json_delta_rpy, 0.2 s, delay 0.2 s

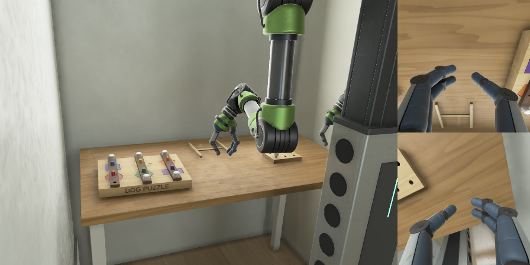R 374 -276 103, 0 0 -100, -29 -96 0, 27, tips 0 -22 145, 12 21 146, -12 22 146. L 379 235 104, 2 -2 -100, 10 99 -2, 28, tips 0 23 145, 12 -22 147, -12 -22 147. Base. Camera -714 706 563, 90 -30 -31, -30 -95 4

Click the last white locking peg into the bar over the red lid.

{"left": {"position": {"x": 13.1, "y": -46.0, "z": -1.3}, "rotation": {"roll": 0.2, "pitch": 0.0, "yaw": -6.9}}}
